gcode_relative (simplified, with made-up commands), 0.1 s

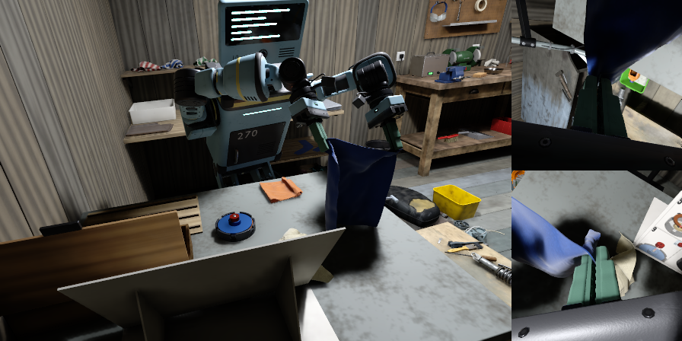R 697 -71 286, 63 5 -78, 44 -84 31, 2. L 727 139 254, 60 -7 -80, -79 9 -61, 3. Base. Camera 1285 -496 558, -84 34 -42, 40 91 -7

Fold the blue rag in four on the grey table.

T1 G91 G1 X0.0 Y0.0 Z0.0 A0.0 B0.0 C0.0 S4.8
T2 G91 G1 X-0.2 Y2.0 Z0.1 A0.0 B0.0 C0.0 S5.3
